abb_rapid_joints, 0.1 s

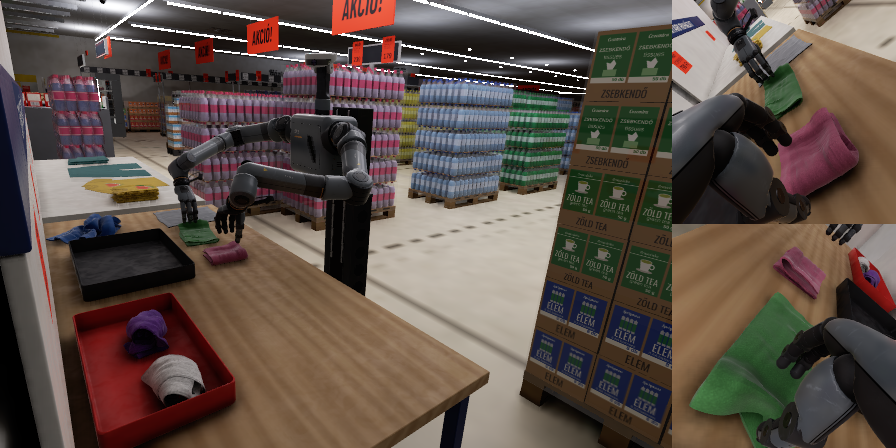R joints 45 72 -59 96 114 -56 -65, 536 -249 57, 0 0 -100, 11 99 0, 60, tips 17 9 124, 27 85 125, 6 85 125, -16 85 121. L joints 29 56 -24 97 105 -78 -63, 537 211 119, -1 -17 -99, 0 99 -17, 55, tips 17 -11 123, 27 -82 125, 6 -83 125, -16 -83 121. Torso joints 674. Base. Camera 1008 1384 537, -58 -76 -29, -80 60 4
T_ROB_R: MoveAbsJ [45.5,71.5,-58.7,96.5,113.7,-55.5,-64.6], vmax, fine, tool0;
T_ROB_R: g_MoveTo 59.7;
T_ROB_R: Set_thumb [16.6,8.7,123.7];
T_ROB_R: Set_index [27.0,84.7,124.9];
T_ROB_R: Set_middle [5.6,85.0,124.7];
T_ROB_R: Set_ring [-16.0,85.1,121.1];
T_ROB_L: MoveAbsJ [29.0,56.2,-24.1,96.7,104.7,-77.8,-63.4], vmax, fine, tool0;
T_ROB_L: g_MoveTo 54.6;
T_ROB_L: Set_thumb [16.7,-11.2,123.5];
T_ROB_L: Set_index [26.8,-82.0,124.6];
T_ROB_L: Set_middle [5.6,-82.7,124.6];
T_ROB_L: Set_ring [-15.8,-82.5,120.8];
Set_torso [674.0];
Set_base [0.0,0.0,0.0];

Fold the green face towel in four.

T_ROB_R: MoveAbsJ [43.8,70.9,-56.7,94.2,117.3,-55.9,-68.7], vmax, fine, tool0;
T_ROB_R: g_MoveTo 60.2;
T_ROB_R: Set_thumb [16.7,8.4,123.6];
T_ROB_R: Set_index [27.3,84.0,124.9];
T_ROB_R: Set_middle [5.6,85.2,124.8];
T_ROB_R: Set_ring [-16.5,85.3,121.1];
T_ROB_L: MoveAbsJ [29.0,56.2,-24.1,96.7,104.6,-77.8,-63.3], vmax, fine, tool0;
T_ROB_L: Set_thumb [16.8,-11.0,123.5];
T_ROB_L: Set_index [26.6,-81.4,124.6];
T_ROB_L: Set_middle [5.6,-82.9,124.7];
T_ROB_L: Set_ring [-15.7,-82.8,120.8];
